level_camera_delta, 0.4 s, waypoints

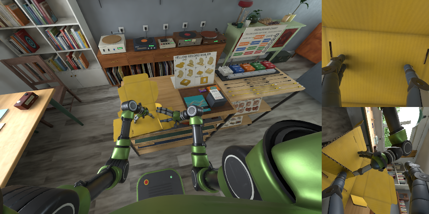R -4 638 388, -98 14 15, -14 -99 2, 126, tips 0 -76 145, 12 74 147, -12 74 147. L -134 757 429, -3 100 9, 97 1 25, 126, tips 0 75 146, 12 -74 147, -12 -74 146. Base. Head -10 54. Camera 774, 0 81 59, 100 0 0

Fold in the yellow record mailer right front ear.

R465504478500492500499t500501501i500500500m500500500 L501508498500501500491t500496501m500513504 B500500500
